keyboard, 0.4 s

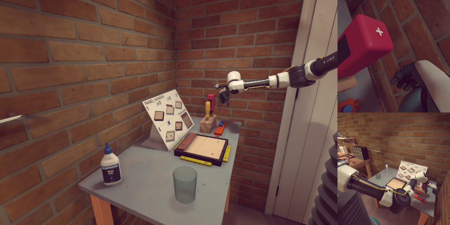R 382 297 1099, 17 98 11, -20 -8 98, 57, tips 15 11 124, 21 83 126, 4 82 125, -12 83 122, -28 85 109. Base. Camera 448, -1 30 95, 100 4 0

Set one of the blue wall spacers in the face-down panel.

> a15 f66 s21 k5 e7 j9 x1
